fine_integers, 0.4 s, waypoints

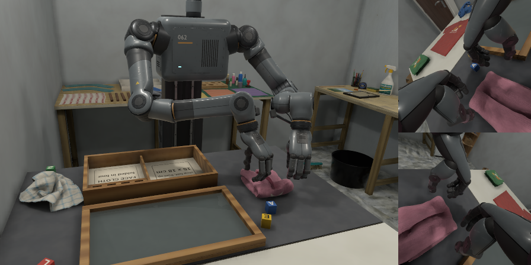R 540 63 96, -19 -9 -98, 89 41 -21, 35, tips 17 21 124, 26 72 125, 6 72 125, -15 73 121. L 553 194 89, -19 7 -98, -90 39 20, 35, tips 17 -21 124, 26 -73 125, 6 -73 124, -15 -73 121. Base. Camera 1278 -391 541, -88 31 -36, 32 95 4
54019,6305,9605,-16258,-25414,2720,3481,1689,2095,12368,2583,7233,12493,560,7221,12490,-1492,7303,12091,55296,19351,8869,16601,-25179,-2464,3545,1693,-2078,12365,2588,-7275,12472,560,-7272,12434,-1490,-7279,12088,0,0,0

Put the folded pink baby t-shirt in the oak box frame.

54226,7380,8463,-16066,-25469,2733,3472,1699,2061,12371,2565,7239,12490,560,7226,12487,-1465,7310,12087,55237,19808,8581,16289,-25408,-2485,3538,1673,-2039,12332,2556,-7277,12462,560,-7258,12447,-1506,-7266,12055,4,0,2
